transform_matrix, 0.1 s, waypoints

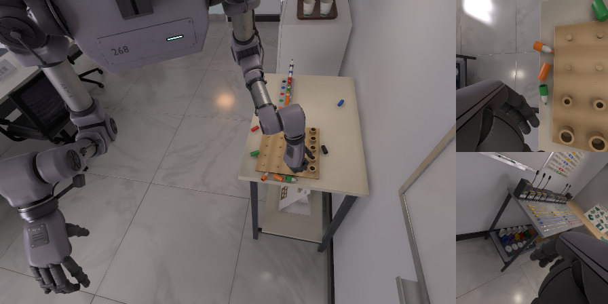R 380 -281 308, 0 0 -100, 100 0 0, 96, tips 15 -12 123, 26 105 124, 5 106 125, -16 106 122, -40 102 103. L 188 395 118, 5 71 -70, -29 68 67, 31, tips 15 -24 124, 23 -70 125, 5 -70 126, -11 -40 66, -27 -38 59. Base. Camera 648 42 849, -63 10 -77, 28 95 -10
right matrix: 0.001 1.000 -0.001 0.380 1.000 -0.001 -0.003 -0.281 -0.003 -0.001 -1.000 0.308; gripper: 0.096; thumb: 0.015 -0.012 0.123; index: 0.026 0.105 0.124; middle: 0.005 0.106 0.125; ring: -0.016 0.106 0.122; little: -0.040 0.102 0.103
left matrix: -0.955 -0.292 0.047 0.188 -0.173 0.683 0.710 0.395 -0.239 0.670 -0.703 0.118; gripper: 0.031; thumb: 0.015 -0.024 0.124; index: 0.023 -0.070 0.125; middle: 0.005 -0.070 0.126; ring: -0.011 -0.040 0.066; little: -0.027 -0.038 0.059
base: 0.000 0.000 0.000

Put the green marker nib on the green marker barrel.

right matrix: 0.007 1.000 -0.002 0.380 1.000 -0.007 0.002 -0.280 0.002 -0.002 -1.000 0.307
left matrix: -0.794 -0.591 -0.141 0.179 -0.594 0.707 0.384 0.382 -0.127 0.389 -0.912 0.103; ring: -0.012 -0.041 0.065
